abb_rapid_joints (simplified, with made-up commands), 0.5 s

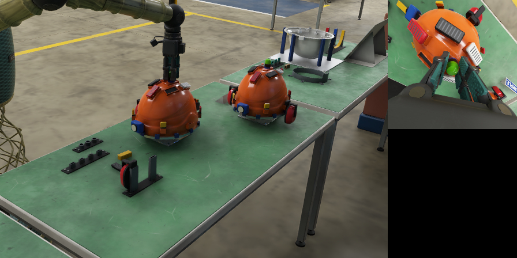R joints 121 23 51 80 -56 -74 -124, 869 -114 262, 0 0 -100, 25 97 0, 25. Torso joints 586. Base. Camera 950 -1878 875, 1 90 -43, 100 1 5
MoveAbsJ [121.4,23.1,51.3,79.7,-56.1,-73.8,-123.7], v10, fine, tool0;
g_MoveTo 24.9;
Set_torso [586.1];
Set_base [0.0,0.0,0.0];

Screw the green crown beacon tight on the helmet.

MoveAbsJ [122.9,21.7,48.3,79.6,-53.3,-72.1,-108.7], v30, fine, tool0;
g_MoveTo 0.0;
